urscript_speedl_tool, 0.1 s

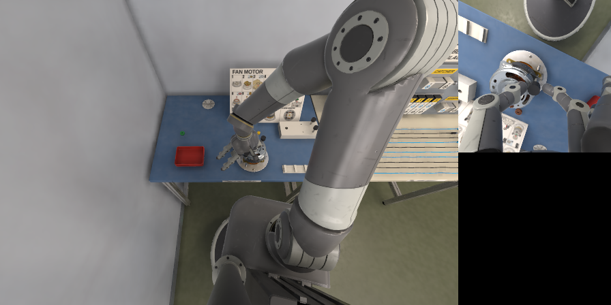R 79 737 387, 12 99 5, -92 13 -37, 29, tips 0 -27 176, 30 125 157, 0 25 178, -30 125 157. Base. Camera 873, 0 88 47, 100 0 0

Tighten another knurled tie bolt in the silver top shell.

speedl(in_tool([0.007, 0.004, 0.001, -0.02, -0.28, -2.11]), a=5)
rq_move(206)
set_thumb([0.000, 0.000, 0.000])
set_index([0.000, 0.000, 0.000])
set_middle([0.000, 0.000, 0.000])
set_ring([0.000, 0.000, 0.000])
set_base([0.000, 0.000, 0.00])
